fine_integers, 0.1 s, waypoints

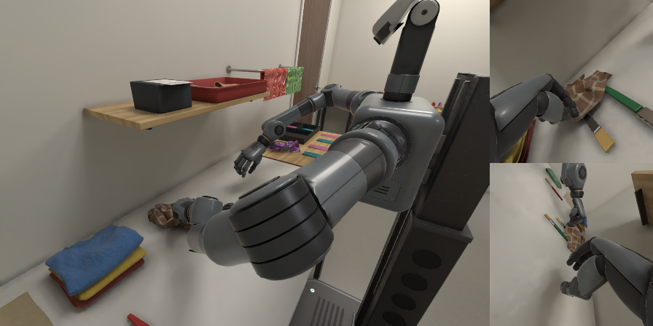R 502 -31 872, 31 9 -95, 20 97 16, 36, tips 17 21 123, 26 73 124, 6 73 125, -15 74 121. L 544 291 815, 32 -10 -94, -90 26 -33, 0, tips 13 -56 115, 23 -36 115, 6 -46 65, -14 -43 56. Base. Camera 85 688 1317, 46 -77 -43, -85 -52 2
50191,-3134,87202,3165,28176,1841,3558,1699,2076,12308,2590,7293,12440,560,7274,12493,-1497,7365,12114,54370,29091,81477,-17449,23299,-4030,0,1313,-5620,11504,2269,-3606,11484,560,-4583,6479,-1361,-4333,5614,0,0,0

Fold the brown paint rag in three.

50165,-3144,87199,3164,28175,1840,3596,1706,2052,12310,2583,7312,12443,560,7320,12520,-1540,7344,12111,54407,29160,83042,-17344,23151,-4324,0,2082,-7290,10481,2174,-2387,10553,560,-4474,6409,-1338,-4242,5696,52,0,0
